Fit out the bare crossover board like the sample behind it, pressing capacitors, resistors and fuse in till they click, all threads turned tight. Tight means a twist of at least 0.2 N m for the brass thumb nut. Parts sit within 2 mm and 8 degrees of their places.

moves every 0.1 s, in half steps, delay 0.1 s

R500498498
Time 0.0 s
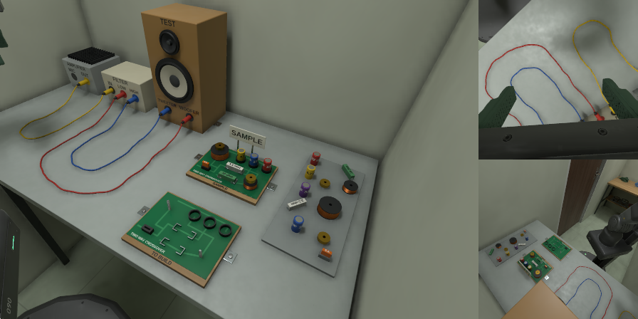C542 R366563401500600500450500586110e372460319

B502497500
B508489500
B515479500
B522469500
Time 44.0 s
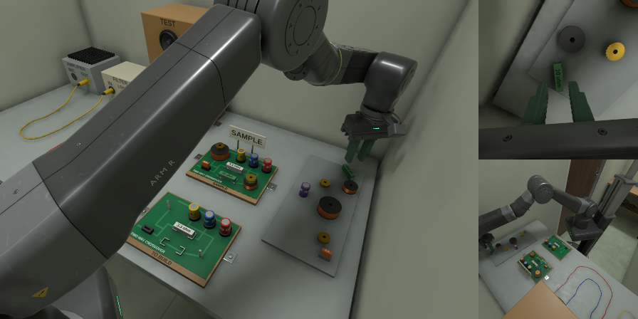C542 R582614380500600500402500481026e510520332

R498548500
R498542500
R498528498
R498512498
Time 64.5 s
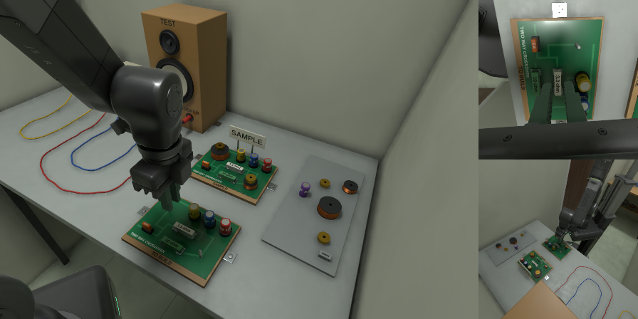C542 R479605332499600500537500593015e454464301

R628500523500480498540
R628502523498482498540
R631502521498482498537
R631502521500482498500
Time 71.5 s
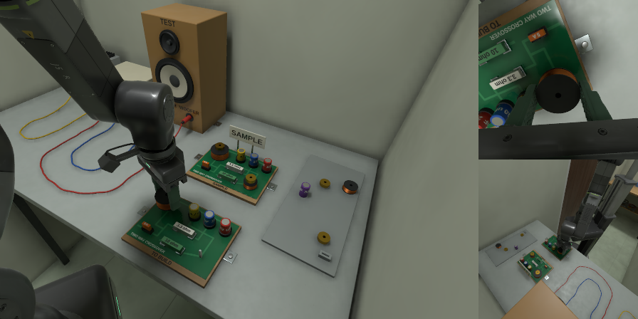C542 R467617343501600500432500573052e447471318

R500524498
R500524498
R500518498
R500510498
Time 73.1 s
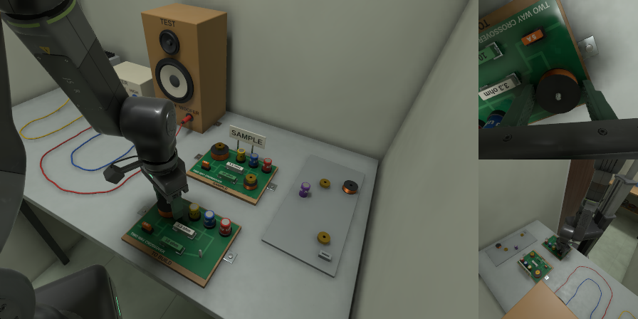C542 R467623343500600500432500573060e448475325

R502456498
R507428497
R532424503500506500500
R569440511500514500500
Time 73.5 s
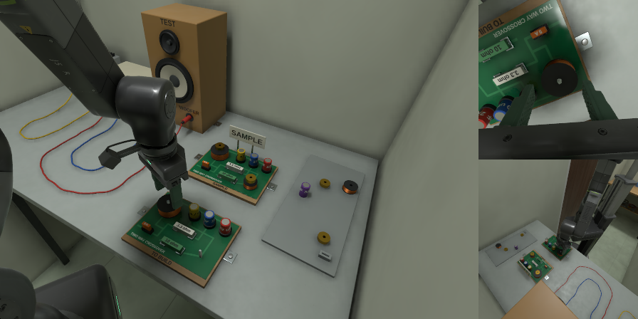C542 R468612343500600500432500573060e447470315

R600464520500518502500
R618482522500520500500
R624492524500524500491
R626496522500524500500
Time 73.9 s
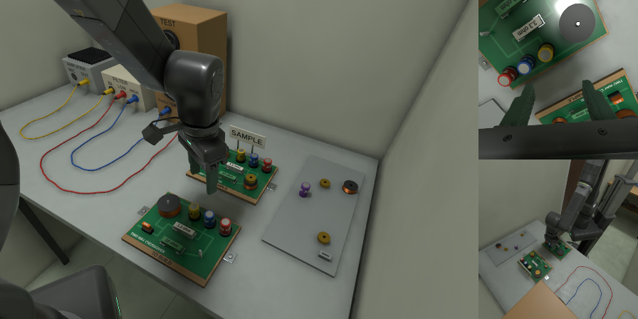C542 R490605348500600500443500582060e456468309

R626498522500524498500
R626500522500522498500
R626500524500522498500
R626500524500524498500
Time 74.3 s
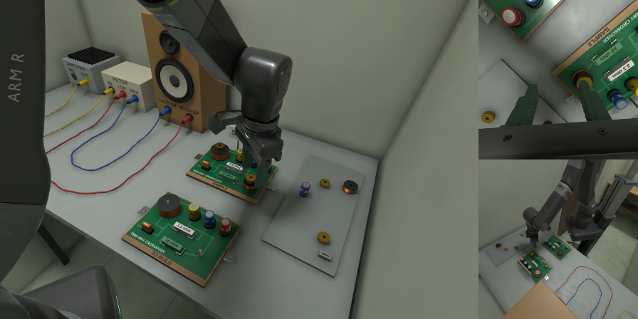C542 R517605353499600500458499591051e471473313

R624500524500524498500
R624500522500522500500
R624500522500522500500
R622500521500524498500
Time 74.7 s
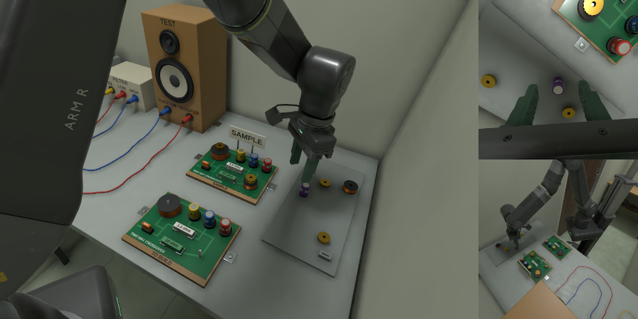C542 R544605358499600500474500597051e486483318

R614502521500522498500
R602506519500520498500
R589514516500516498500
R577520513500514498500
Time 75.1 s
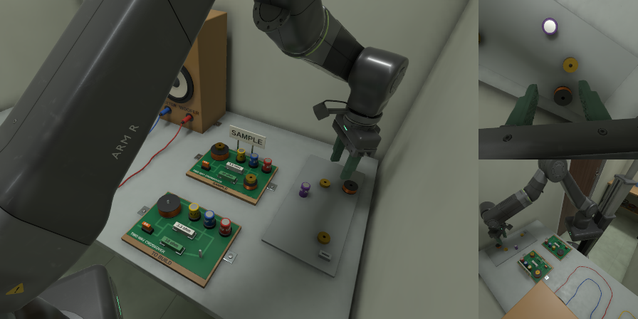C542 R568606363500600500490500599051e500496321

R559526511500510498500
R533528507500506498500
R514520503500504500500
R504508499
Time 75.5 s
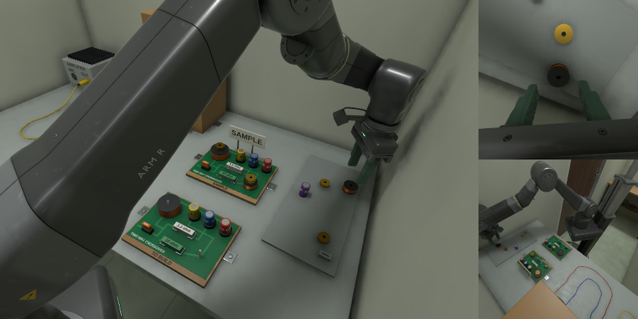C542 R579612365500600500496500600051e508507324

hold
hold
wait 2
R496512499
R496526499
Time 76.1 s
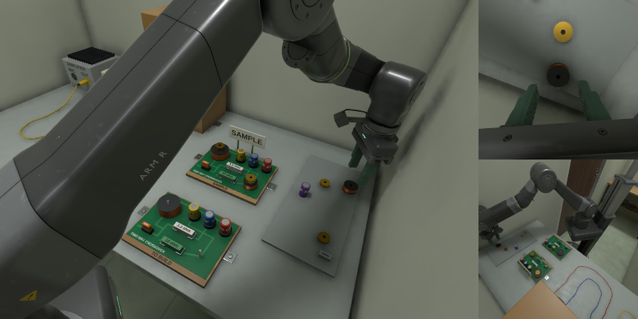C542 R579613365500600500497500600051e509509325

R496542499
R498548498
R498542498
R500528498
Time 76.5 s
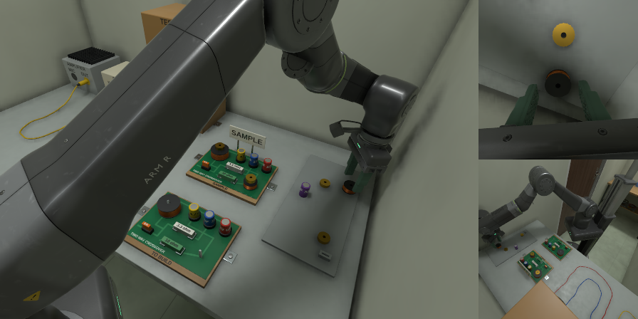C542 R579621365500600500497500600051e511512326

R498514500
R498504498
hold
R500498498500500498460
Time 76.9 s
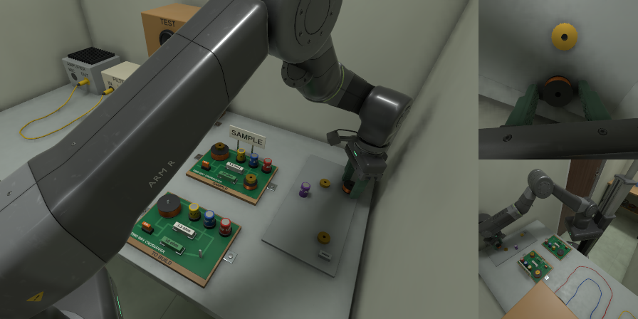C542 R579625365500600500497500600051e512515327

R498498500500500498460
R498498500500500500460
hold
R498498498500500500465
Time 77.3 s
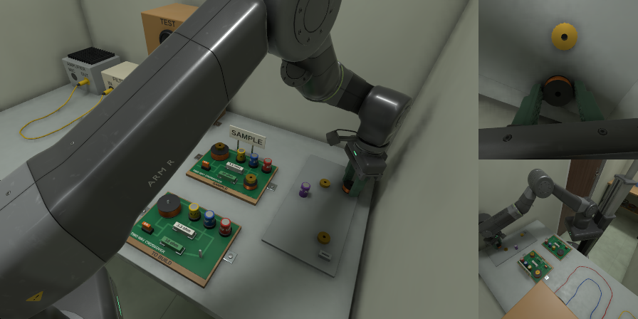C542 R579625365500600500497500600035e512514327

hold
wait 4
R500486498
R498468498
R497438497
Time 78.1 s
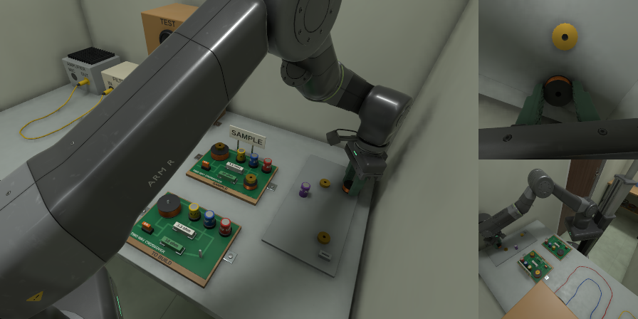C542 R579624365500600500497500600035e511514327

R489418493502498500500
R464420480500492500500
R435438463500486500500
R409458449500480500500
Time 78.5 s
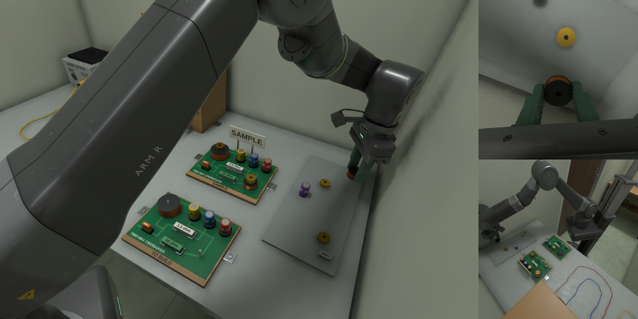C542 R574608362500600500493500600035e503498321

R396474442500478502500
R391488439500476502500
R391496439500476500500
R389498438498476500500
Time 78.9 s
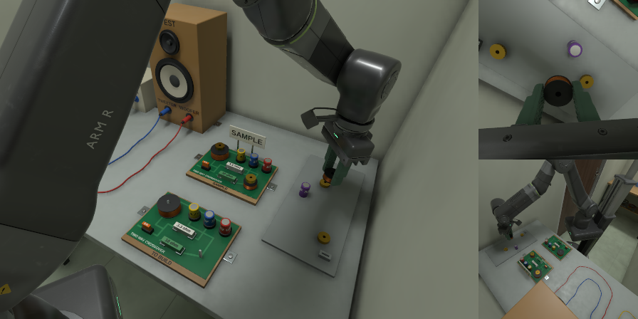C542 R555604352500600501479499598035e493486315

R389498438498478502500
R389498436500478502500
R391498437500476500500
R389498436500476500500
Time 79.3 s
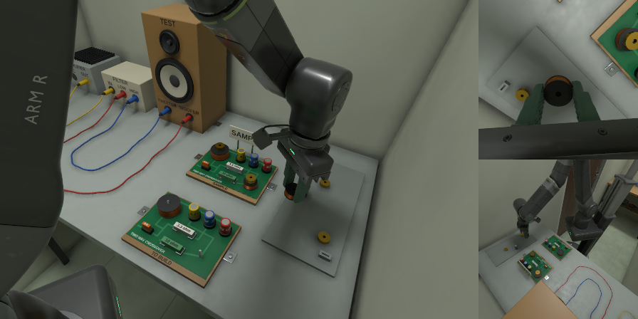C542 R531604339500600500462500593035e480474307

R389500438500476502500
R393502439500476502500
R396506442500478500500
R409510449500482500500
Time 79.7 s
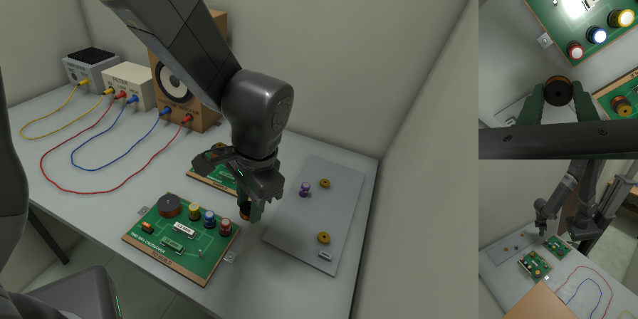C542 R508604326500600500446500584035e468466300

R424518456500484502500
R440532466500488502500
R455544473500490500500
R474544486
